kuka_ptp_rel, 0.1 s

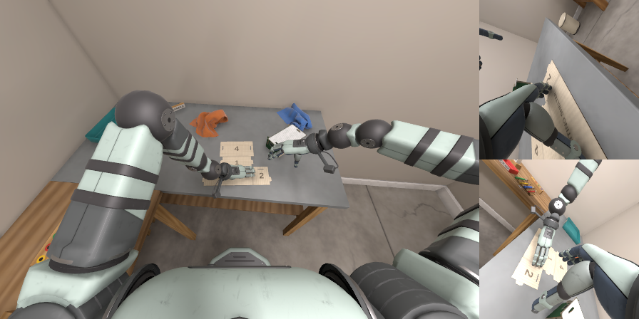R joints 122 59 49 114 26 -24 -100, 454 -160 148, 5 16 -99, 27 95 16, 81, tips 13 -10 103, 18 89 104, 3 90 105, -11 90 102. L joints 116 -9 9 107 -26 21 -79, 470 7 -3, 33 5 -94, -18 98 -1, 81, tips 14 32 89, 18 -110 90, 3 -111 91, -11 -111 88. Torso joints 770. Base. Head 0 55. Camera 125 -1 632, 57 0 -82, 0 -100 0

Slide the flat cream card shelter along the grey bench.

R: PTP_REL {A1 -0.11, A2 -0.03, A3 -0.03, A4 -0.03, A5 -0.08, A6 0.05, A7 -0.06}
L: PTP_REL {A1 -0.12, A2 -0.06, A3 0.27, A4 -0.04, A5 0.59, A6 0.18, A7 0.28}
